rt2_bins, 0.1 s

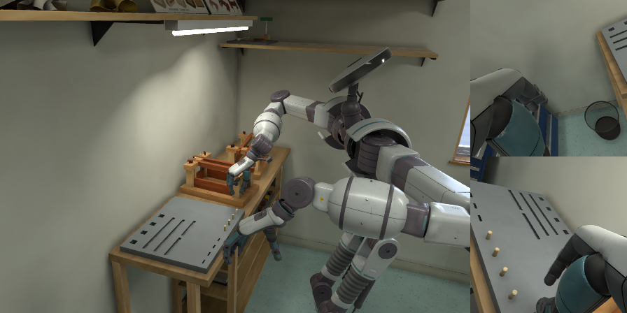R 508 -178 133, 5 2 -100, 95 31 5, 10, tips 22 37 153, 24 80 155, 9 55 93. L 479 496 266, 0 0 -100, -100 0 0, 119, tips 22 14 152, 30 -130 154, 6 -130 154. Base. Camera 563 1358 920, -2 -93 -37, -100 2 2

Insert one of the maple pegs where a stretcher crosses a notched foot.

0 127 137 116 128 127 119 234 128 128 128 128 128 128 128 128 128 128 128 128 128 128 128 0 128 128 128 128 128 128 128 128 128 128 128 128
